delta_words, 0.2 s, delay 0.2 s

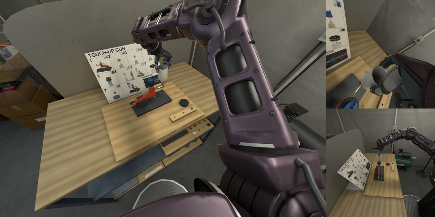R -2 298 515, 0 100 0, 77 0 63, 50, tips 12 7 105, 20 69 105, 5 70 106, -8 34 48, -18 35 43. Base. Camera 1380, 0 77 64, 100 0 0

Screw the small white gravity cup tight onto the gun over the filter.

R right 0 ccw 1 open 6t500498500i500504500m500503500r500500503l500500502 B500500500
